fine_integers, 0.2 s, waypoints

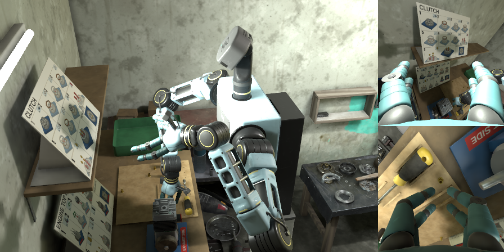R 320 -104 72, 8 -6 -100, 64 77 0, 21, tips 19 -18 131, 19 19 131, -19 19 131, -19 -19 131. L 385 204 639, 74 -59 -32, -54 -81 23, 112, tips 19 66 131, 19 -66 131, -19 -66 131, -19 66 131. Base. Camera 399 1167 1305, -11 -83 -55, -99 16 -3
31964,-10436,7194,10330,28676,-468,2055,1871,-1805,13075,1857,1870,13123,-1857,1887,13110,-1857,-1852,13073,38501,20393,63946,21568,-4620,14096,11170,1856,6612,13103,1857,-6616,13100,-1857,-6615,13100,-1857,6616,13100,0,0,0

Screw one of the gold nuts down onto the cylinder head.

31964,-10436,5994,10544,28662,-460,2107,1871,-1818,13114,1857,1875,13181,-1857,1893,13158,-1857,-1814,13071,38467,20377,63940,21561,-4641,14110,11170,1856,6612,13103,1857,-6616,13100,-1857,-6616,13100,-1857,6616,13100,-24,-31,5
